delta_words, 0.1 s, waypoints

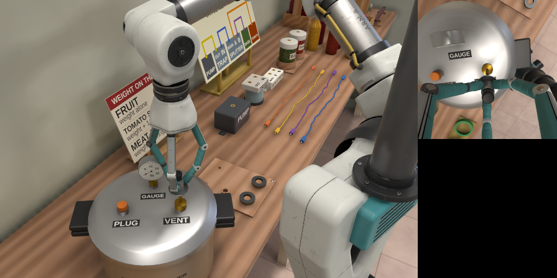R -64 522 542, 0 100 0, 84 0 -55, 16, tips 0 -13 198, 13 7 198, -13 7 199. Camera 822, 0 61 79, 100 0 0

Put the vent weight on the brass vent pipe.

R down 3 near 1 tipaway 0 close 15t500510496i484493493m517491493
